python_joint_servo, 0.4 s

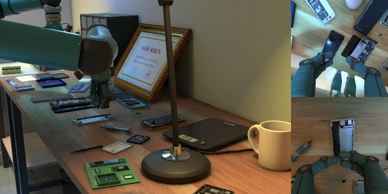R joints 93 45 -61 101 77 -96 -17, 492 -74 42, 0 0 -100, -1 100 0, 2, tips 0 -11 129, 12 7 131, -12 9 131. L joints 92 84 -51 121 -81 96 -9, 436 260 156, 0 0 -100, 35 -94 0, 32, tips 0 25 145, 12 -24 146, -12 -24 147. Torso joints 382. Base. Camera 76 -1256 391, 42 87 -25, 90 -44 -2
right.servo_j([1.625, 0.788, -1.068, 1.762, 1.352, -1.668, -0.297])
right.gripper.move(0.002)
right.move_thumb(0.000, -0.011, 0.129)
right.move_index(0.012, 0.007, 0.131)
right.move_middle(-0.012, 0.009, 0.131)
left.servo_j([1.603, 1.461, -0.890, 2.113, -1.418, 1.674, -0.152])
left.gripper.move(0.032)
left.move_thumb(0.000, 0.025, 0.145)
left.move_index(0.012, -0.024, 0.146)
left.move_middle(-0.012, -0.024, 0.147)
torso.move(0.382)
base.move(0.000, 0.000, 0.000)

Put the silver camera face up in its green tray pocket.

right.servo_j([1.537, 1.006, -1.007, 1.930, 1.395, -1.655, -0.373])
right.gripper.move(0.000)
right.move_thumb(0.000, -0.009, 0.127)
right.move_index(0.012, 0.005, 0.131)
right.move_middle(-0.012, 0.004, 0.128)
left.move_middle(-0.012, -0.023, 0.147)
